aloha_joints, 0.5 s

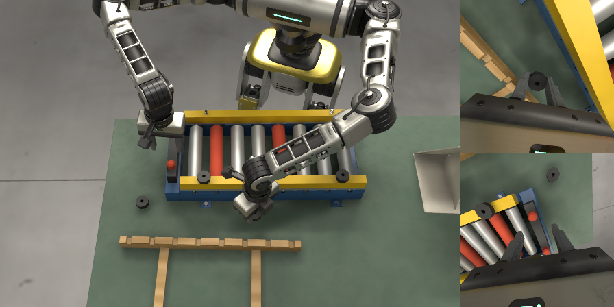R joints 110 42 -114 96 -76 79 35, 471 -203 160, 0 0 -100, 25 -97 0, 56. L joints 94 11 -115 66 -76 70 -67, 531 63 61, 0 0 -100, -88 47 0, 32. Torso joints 416. Base. Camera 1064 203 1204, -50 -20 -84, -35 94 -1
[1.646, 0.200, -2.005, 1.154, -1.320, 1.220, -1.164, 0.29, 1.914, 0.727, -1.987, 1.669, -1.327, 1.370, 0.613, 0.51, 0.416, 0.000, 0.000, 0.000]

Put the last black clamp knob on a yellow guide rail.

[1.642, 0.198, -2.006, 1.150, -1.321, 1.218, -1.165, 0.00, 1.741, 0.566, -1.938, 1.173, -1.331, 1.380, -0.529, 0.51, 0.418, 0.000, 0.000, 0.000]
